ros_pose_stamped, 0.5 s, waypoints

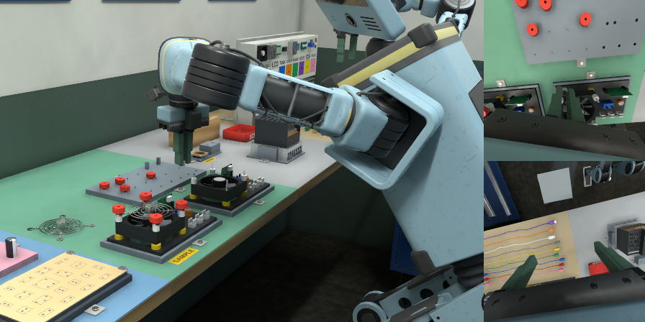R 376 -480 273, 0 0 -100, 0 100 0, 110. L 502 264 98, 1 0 -100, -32 -95 0, 10. Base. Camera -185 1335 470, 43 -86 -28, -89 -46 4
right_pose: {position: {x: 0.3759, y: -0.4802, z: 0.2730}, orientation: {x: 0.000, y: 1.000, z: 0.000, w: 0.001}}
right_gripper: {position: 0.1100}
left_pose: {position: {x: 0.5022, y: 0.2643, z: 0.0980}, orientation: {x: -0.987, y: 0.163, z: -0.004, w: 0.001}}
left_gripper: {position: 0.0105}
base: {forward: 0.0000, left: 0.0000, turn_left: 0.000}

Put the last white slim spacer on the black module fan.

right_pose: {position: {x: 0.3760, y: -0.4800, z: 0.2730}, orientation: {x: 0.000, y: 1.000, z: 0.000, w: 0.001}}
left_pose: {position: {x: 0.3884, y: 0.2758, z: 0.1057}, orientation: {x: -0.987, y: 0.162, z: 0.001, w: 0.000}}
left_gripper: {position: 0.0000}
base: {forward: -0.0001, left: 0.0000, turn_left: 0.000}
